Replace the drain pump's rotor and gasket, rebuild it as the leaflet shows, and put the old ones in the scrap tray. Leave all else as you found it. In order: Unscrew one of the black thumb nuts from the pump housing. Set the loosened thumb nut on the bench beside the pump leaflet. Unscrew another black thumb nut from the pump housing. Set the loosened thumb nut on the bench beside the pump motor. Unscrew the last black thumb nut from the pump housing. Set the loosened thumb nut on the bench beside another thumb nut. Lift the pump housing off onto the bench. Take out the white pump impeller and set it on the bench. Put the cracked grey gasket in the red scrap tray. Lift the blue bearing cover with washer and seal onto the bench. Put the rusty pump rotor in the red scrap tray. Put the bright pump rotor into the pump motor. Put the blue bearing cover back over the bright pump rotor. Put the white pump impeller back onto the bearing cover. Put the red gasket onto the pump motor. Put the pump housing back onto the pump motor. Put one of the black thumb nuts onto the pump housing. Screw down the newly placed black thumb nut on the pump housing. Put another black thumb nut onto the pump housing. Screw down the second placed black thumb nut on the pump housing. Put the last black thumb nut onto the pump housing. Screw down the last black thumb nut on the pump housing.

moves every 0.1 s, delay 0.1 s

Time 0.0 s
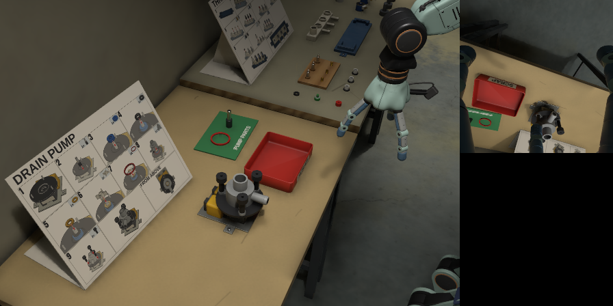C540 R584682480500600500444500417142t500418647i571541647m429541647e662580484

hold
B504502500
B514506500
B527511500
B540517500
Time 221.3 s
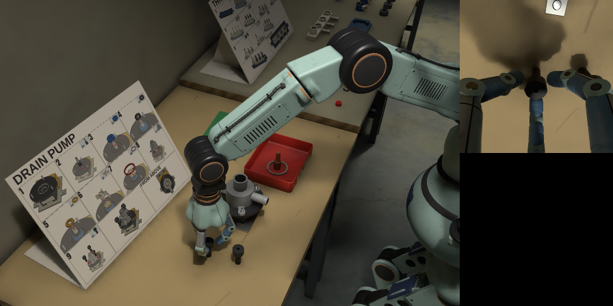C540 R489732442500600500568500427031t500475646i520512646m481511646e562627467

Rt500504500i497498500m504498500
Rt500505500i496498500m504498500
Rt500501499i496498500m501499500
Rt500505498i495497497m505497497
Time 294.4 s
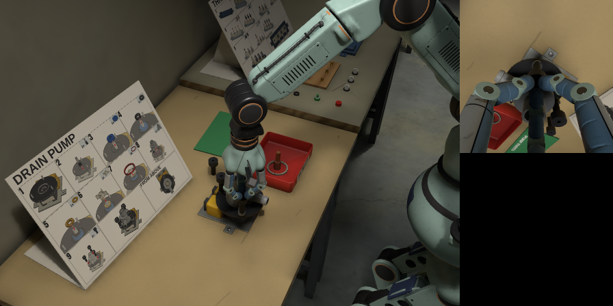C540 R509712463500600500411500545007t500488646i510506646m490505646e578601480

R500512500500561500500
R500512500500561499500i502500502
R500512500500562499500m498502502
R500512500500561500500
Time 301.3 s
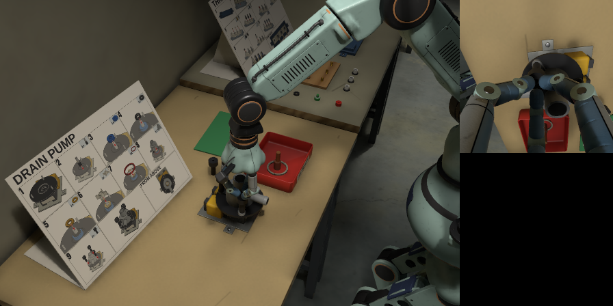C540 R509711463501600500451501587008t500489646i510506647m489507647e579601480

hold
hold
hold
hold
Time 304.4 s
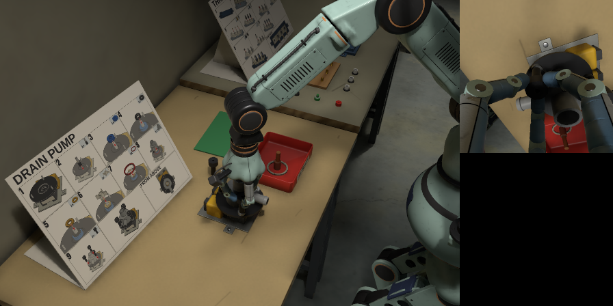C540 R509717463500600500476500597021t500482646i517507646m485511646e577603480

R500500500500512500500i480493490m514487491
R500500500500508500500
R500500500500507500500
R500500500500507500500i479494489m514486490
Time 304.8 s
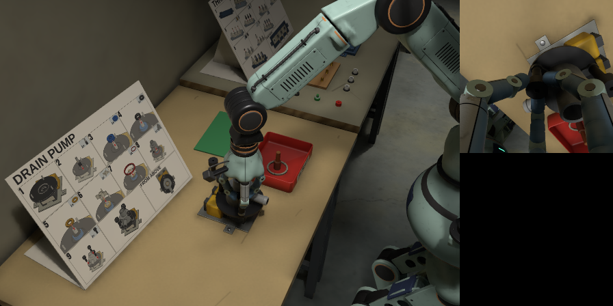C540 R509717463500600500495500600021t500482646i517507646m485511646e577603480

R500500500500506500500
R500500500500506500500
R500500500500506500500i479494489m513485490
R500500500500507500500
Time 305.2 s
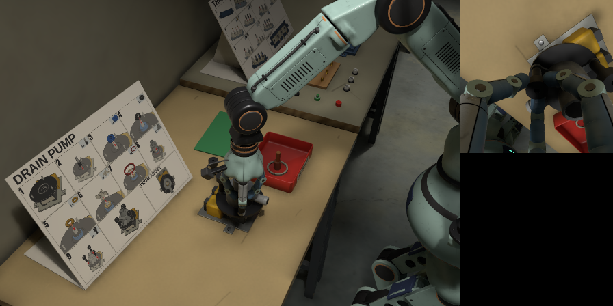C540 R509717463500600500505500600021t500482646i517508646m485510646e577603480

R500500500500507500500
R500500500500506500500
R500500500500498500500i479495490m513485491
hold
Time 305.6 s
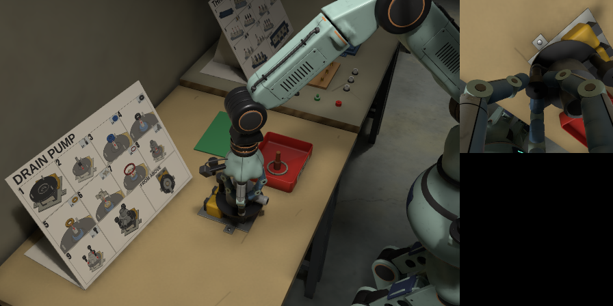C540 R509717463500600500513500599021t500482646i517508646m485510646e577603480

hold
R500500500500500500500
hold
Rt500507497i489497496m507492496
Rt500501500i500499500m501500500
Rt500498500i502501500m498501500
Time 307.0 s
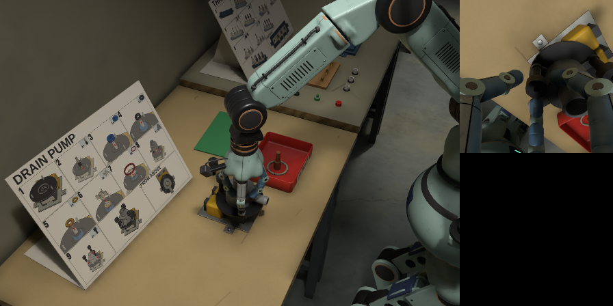C540 R509715463500600500510500600036t500474646i522513646m478513646e577602480

R499481502500496500500
R497484509500487500500
R493487519500474500500
R488491530500463499500
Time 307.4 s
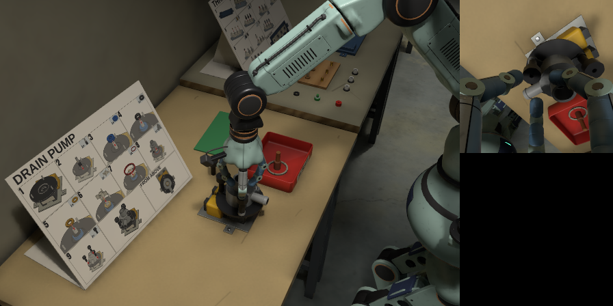C540 R507707467500600500489500599036t500474646i522513646m478513646e580599482

R484496541500454499500
R482500547500450500500
R481502550500449500500
R482506549501449500500
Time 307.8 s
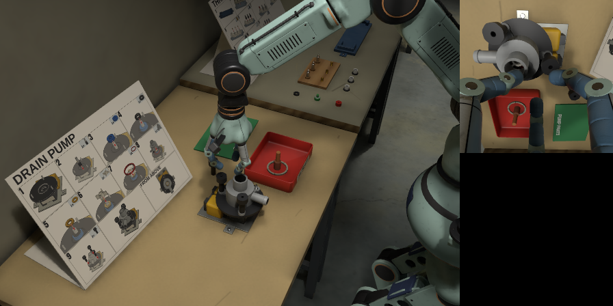C540 R500706486501600499426501567036t500474646i522513646m477513646e576603490

R482509547501449501500
R484512543500448500500
R486516538500448500500
R488520530501449501500
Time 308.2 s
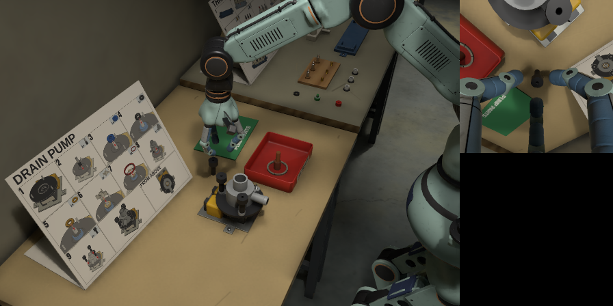C540 R494710503501600499400501506036t500474646i522513646m477513646e572609496

R491522521501452501500
R495522514501459500500
R498520508500471500500
R499514503500484500500
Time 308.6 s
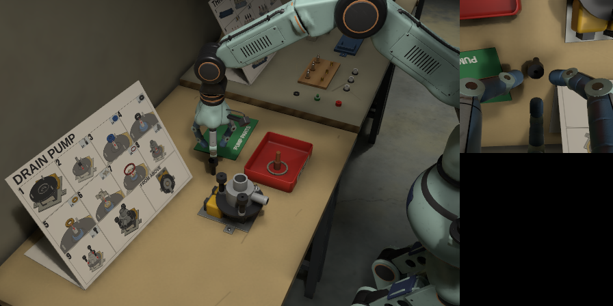C540 R490720512501600500417500444036t500474646i522513646m477513646e567616501

R499506500
hold
hold
hold
R500507500500499500500i501501500
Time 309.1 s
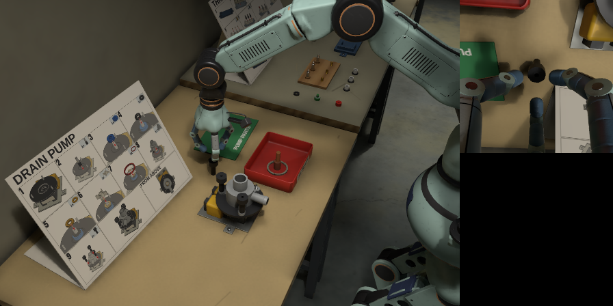C540 R490722512500600500422500437036t500474646i522513646m477513646e566618501

R500513500
R500517500500500500500
R500517500
R501515500
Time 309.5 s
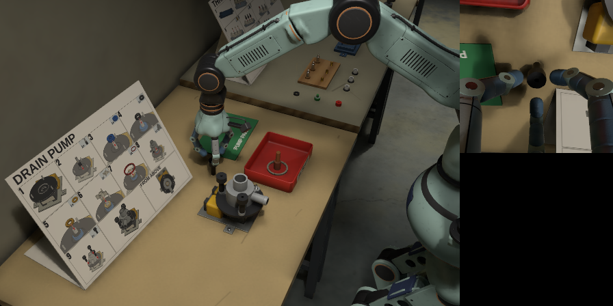C540 R490727512501600500423500437037t500474646i523513646m477513646e564621501

R501511500
R500505500
hold
R500500500
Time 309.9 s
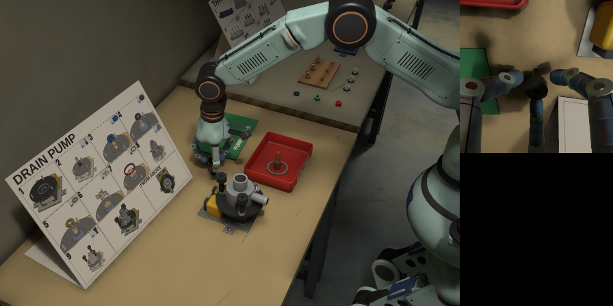C540 R490732512500600500423500437037t500474646i523514646m477513646e563623502

hold
Rt500504500i496498500m503498500
hold
Rt500504500i496498500m503498500
Rt500504500i496497500m504498500
Rt500504500i496497500m504498500
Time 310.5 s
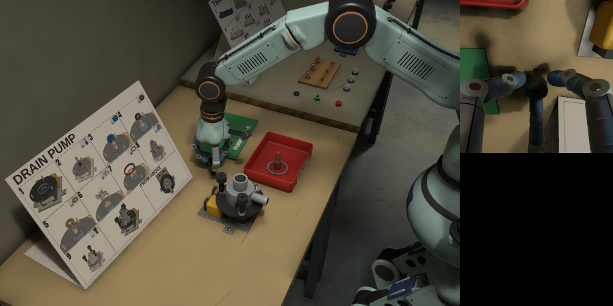C540 R490732512500600500423500437030t500478646i520512646m480512646e563623502

Rt500504500i496497500m504498500
Rt500502500i499500500m499500500
Rt500504498i494497497m506496497
Rt500509496i488493494m512493494
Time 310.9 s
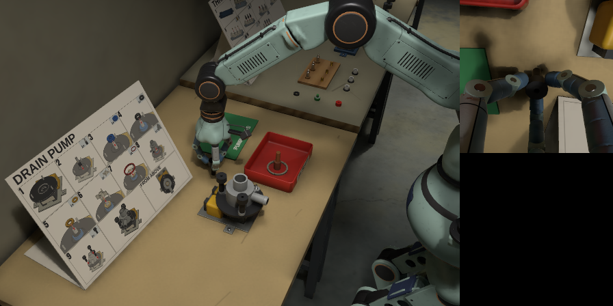C540 R490732512500600500423500437025t500481647i518510647m482511647e563623502

Rt500510495i486492492m515492492
Rm513492493
Rt500510495
R500499500i486493493
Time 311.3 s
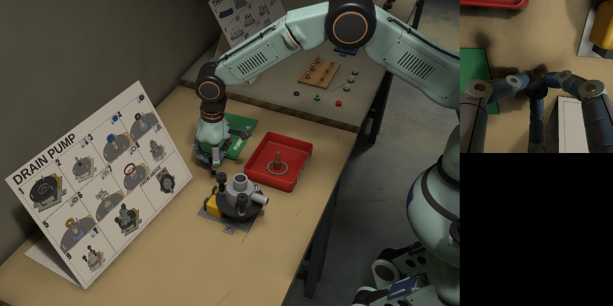C540 R490732512500600500423500437022t500482646i516509646m484510646e563623502

R500491500500498500500m513492493
R501482499500494500500i486492493
R503471497500482500500t500511495m514492493
R505464494500468500500i485492492
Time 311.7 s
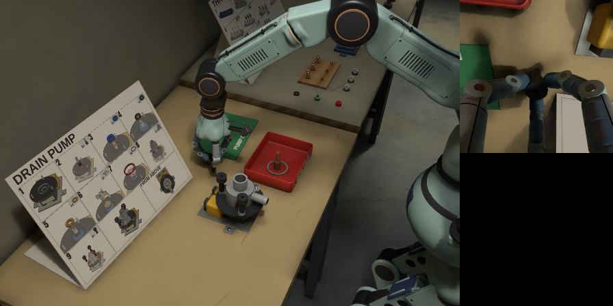C540 R490728512500600500425500434021t500482646i516509646m484510646e564621501

R508464490500457500500m514491492
R512468487500450500500
R517473483500447499500
R520477479500447499500
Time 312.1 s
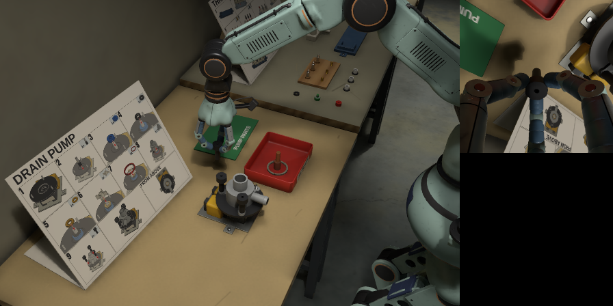C540 R494713508500600500476500403021t500482646i516509646m484509646e571610499

R524482474500446499500
R527487471500446500500
R530492467500447500500
R532497466500448499500
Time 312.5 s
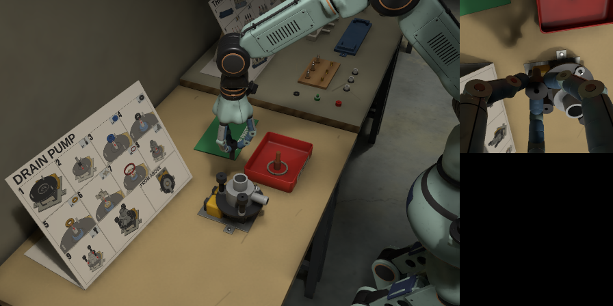C540 R504705497500600500554501416021t500482646i516509646m484509646e581600494

R529502470500450499500
R522507477500456499500
R513511486499470499500
R506512493499484499500
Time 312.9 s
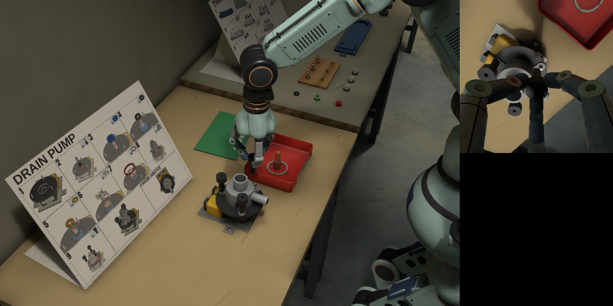C540 R516706484500600501597501474021t500482646i516509646m484509646e588594490

R502508498500494500500
hold
hold
hold
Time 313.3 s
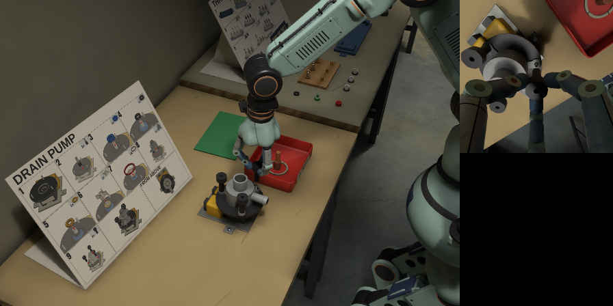C540 R518709482500600500599500489021t500482646i516509646m484509646e587594489

hold
R500502500
R500504501
R500505501
R500504500
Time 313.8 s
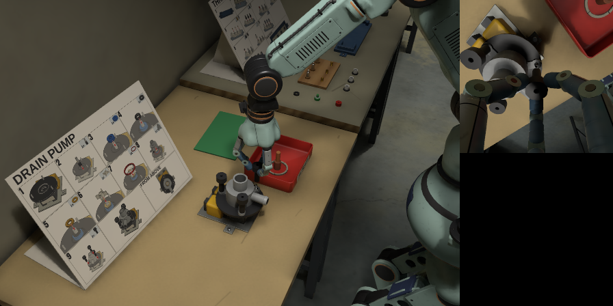C540 R518710483500600500599500488021t500482646i516509646m484509646e587594489

R500504500
R500505500
R500505500
R500504500
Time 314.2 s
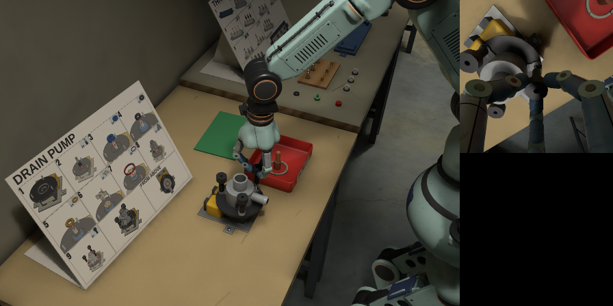C540 R518712483500600500599500488021t500482646i516509646m484509646e586595489

R500504500
R500505500
R500505500
R500504500
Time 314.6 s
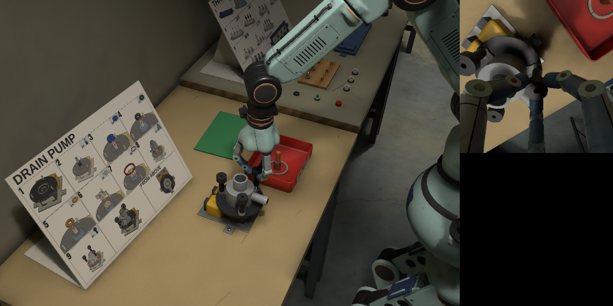C540 R518714483500600500599500488021t500482646i516509646m484509646e585596489

R500504500
R500503500
R499502500
R500502500
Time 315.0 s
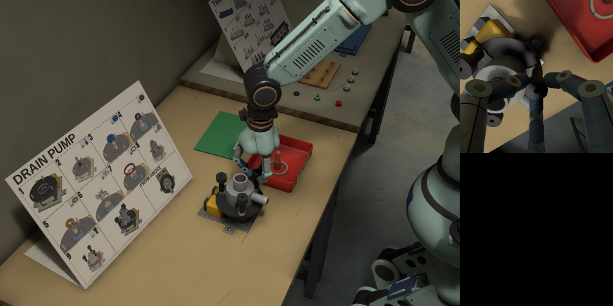C540 R518716483500600500599500488021t500482646i516509646m484509646e584596489

R500500500
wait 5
Rm514492493
Rt500505498i493496497m507496497
Rt500499500i501500500m499500500
Rt500498500i502501500m498501500
Rt500498500
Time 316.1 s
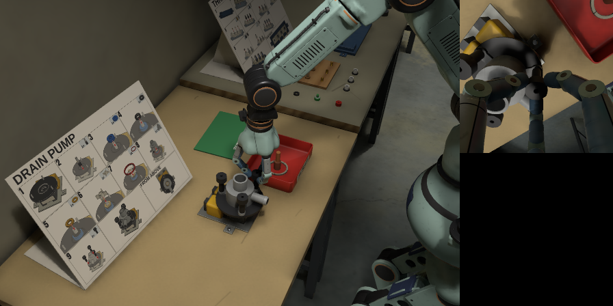C540 R518716483500600500599500488024t500481646i517509646m482510646e584597489

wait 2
R500497500
R500492499
R501488499
R501488499
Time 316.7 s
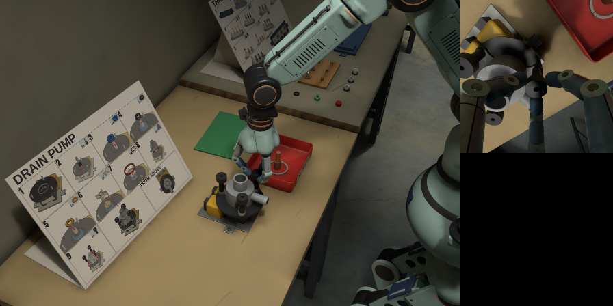C540 R518714482500600500599500488027t500479646i518510646m481511646e585596489

R500492500i501501500
Rt500499500
R500499500t500498500m499501500
Rm499501501
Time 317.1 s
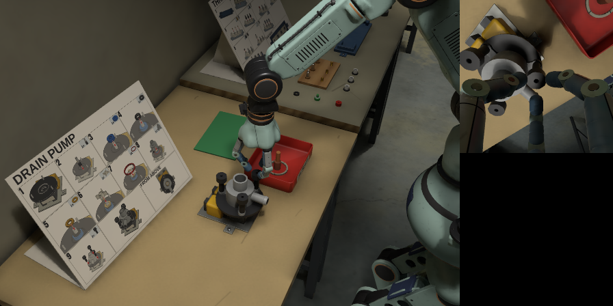C540 R518711482500600500599500488027t500479646i519511646m481511646e586594489

Rt500500501i500500501m500500501
Rt500511501i491495501m509495501
Rt500503499i496498499m504498498
Rt500504500i496498500m505497500
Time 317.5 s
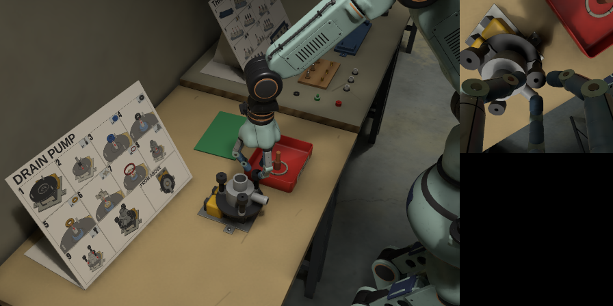C540 R518710482500600500599500488026t500480647i518510647m482511647e587594489

Rt500502499i498499499m502499499
Rt500506499i494497498m506497498
Rt500505500i496498500m504498500
Rt500501499i497498499m503498499
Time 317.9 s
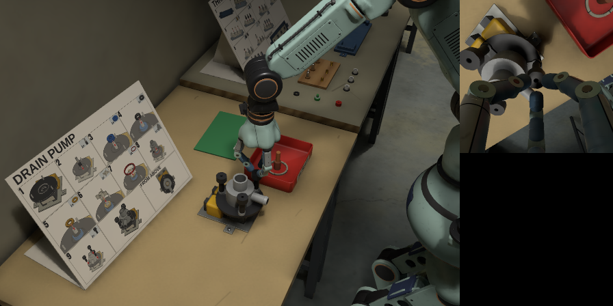C540 R518710482500600500599500488011t500487646i511507646m489507645e587594489

Rt500504498i494497497m506496497
Rt500501500i499499500m500499500
Rt500504499i496498498m503498498
Rt500505498i494496497m506497497
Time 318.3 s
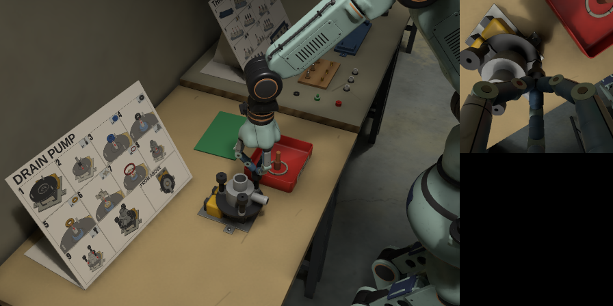C540 R518710482500600500599500488004t500490645i508505645m492504644e587594489

Rt500499501i501500501m500501501
R500505500t500501499i498499499m503499499
R500512500t500498501i501501501m498501501
R500513500500515500500t500498502i503502502m497502502
R501509500500539499500t500496502i502501502m497501502
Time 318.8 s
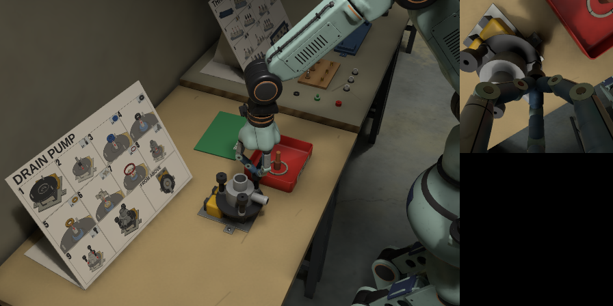C540 R518712482500600500599501488000t500492644i507504644m493504644e586595489

R501509500499555499500t500499501i498499500m502499500
R501509500499560499500t500502499i494496497m506496497
R501509500500560499500t500504498i493496496m507496496
R501509500500560499500
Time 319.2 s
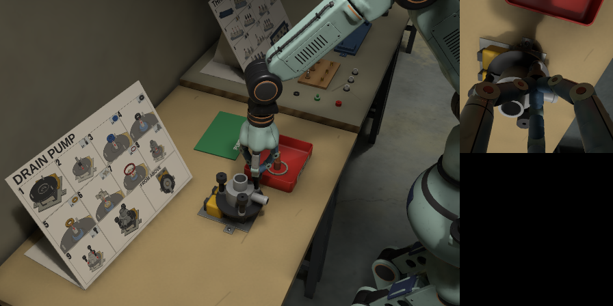C540 R518712482499600500568500426000t500491644i507504644m493504644e586595489

R501509500500560499500
R501508500500560499500t500503499
R501508500500560499500
R501508500499561499500
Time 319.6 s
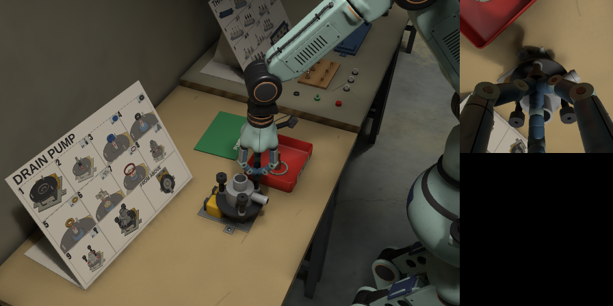C540 R518712482500600500485500401000t500492643i506503643m494504643e585595489

R501508500499560500500
R501508499500560500500
R501508499500560499500
R501508499499561499500
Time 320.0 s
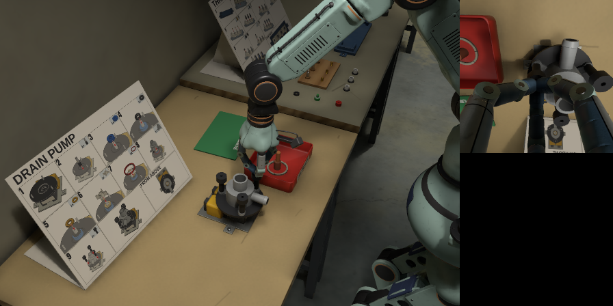C540 R518712482499600500409500459000t500492643i506503643m494504643e585595489

R501508499499561500500
R500508499500561500500
R500508499500560499500
R500508499500560500500
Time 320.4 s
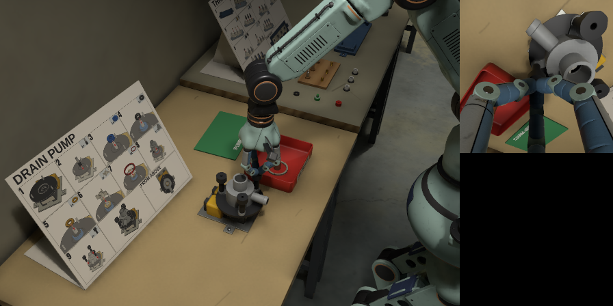C540 R518713482500600500407500536000t500492643i506503643m494504643e585595489

R500508499500560500500
R500508499500560500500
R500508500500560500500
R500508500500560500500
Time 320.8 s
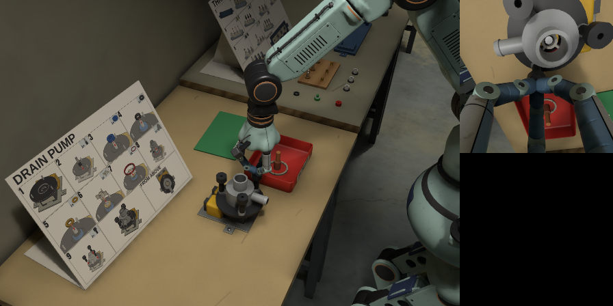C540 R518713482500600500470500595000t500493643i506503643m494504643e585595489

R500508500500560500500
R500508500500560500500
R500508500500561500500
R500508500500560499500
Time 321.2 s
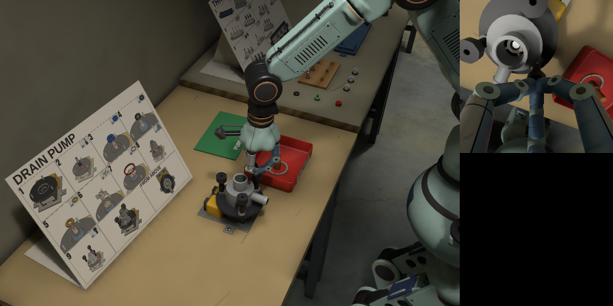C540 R518713482499600500555500583000t500493643i506503643m494504643e585595489

R500503500500545499500
R500496500500521499500
R500493500
R500494500
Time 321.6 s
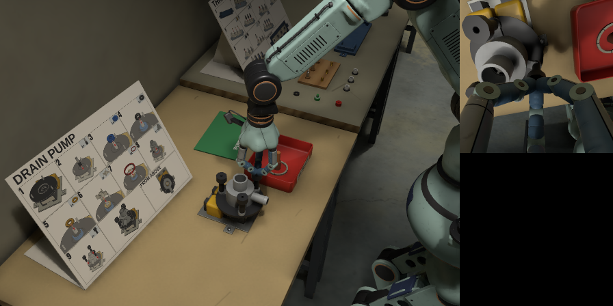C540 R518712482500600500594500535000t500492644i506503644m494503644e586595489

hold
R500500500
hold
hold
R500500500500475500500
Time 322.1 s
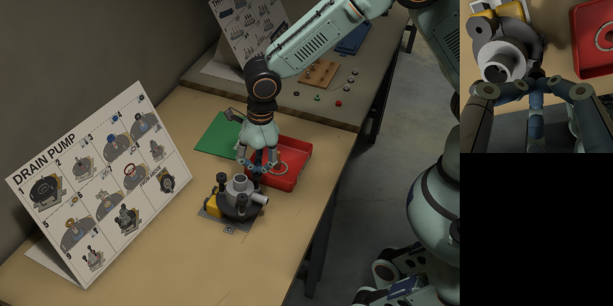C540 R518711482500600500594500535000t500492644i506503644m494503644e586595489

R500500500500450500500t500498501i500501501m499501501
R500500500500442500500
R500500500500441500500
R500501500500440500500t500501500i498499499m502499499
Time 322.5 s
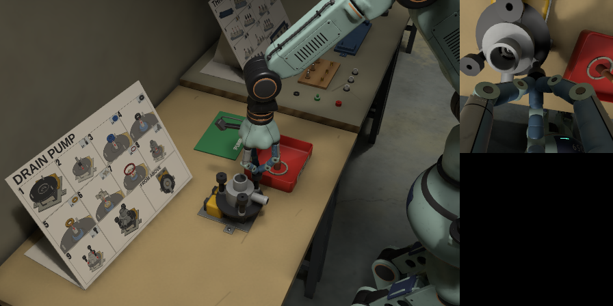C540 R518710482500600500559500581002t500490645i507504645m493504645e586595489

R500501500500440500500t500505498i494496496m507496496
R500500500500440499500t500506498i492496496m508496496
R500500500500440499500t500497502i503502502m497502502
R500501500500440500500
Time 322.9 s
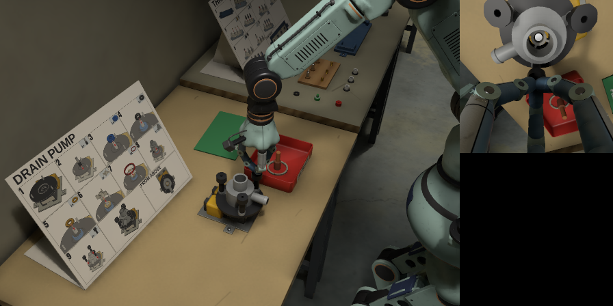C540 R518711482500600500474500597000t500492644i506503644m494503644e586595489

R500501500500441500500
R500500500500441500500
R500500500500440500500
R500500500500440500500
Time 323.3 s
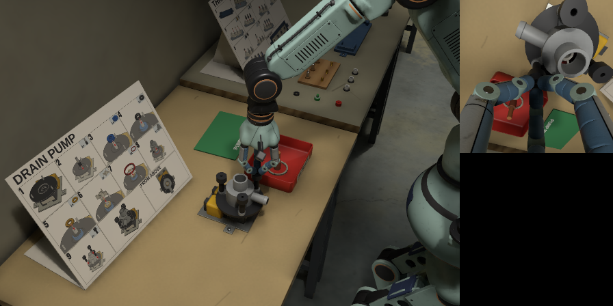C540 R518711482500600501409500540006t500488646i509505646m491505646e586595489

R500500500500440499500
R500501500500440499500
R500501500500441500500
R500500500500440500500
